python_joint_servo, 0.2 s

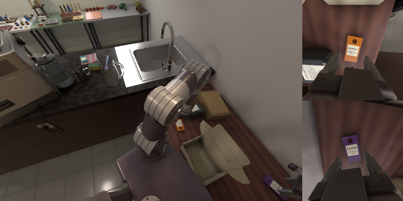R joints 15 61 24 48 1 47 71, 569 -320 857, 1 1 -100, -100 -7 -1, 73. L joints 15 21 54 93 0 12 -125, 364 268 858, 0 0 -100, -94 35 0, 74. Torso joints 759. Base. Head 57 54. Camera -17 61 1625, 31 49 -81, 84 -54 0
right.servo_j([0.255, 1.059, 0.420, 0.834, 0.010, 0.819, 1.235])
right.gripper.move(0.073)
left.servo_j([0.256, 0.366, 0.936, 1.623, -0.007, 0.212, -2.181])
left.gripper.move(0.074)
torso.move(0.759)
base.move(0.000, 0.000, 0.000)
head.move(1.001, 0.948)

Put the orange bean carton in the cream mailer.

right.servo_j([0.257, 1.144, 0.400, 0.779, 0.010, 0.811, 1.233])
left.servo_j([0.255, 0.444, 0.951, 1.568, -0.009, 0.174, -2.177])
head.move(1.000, 0.949)
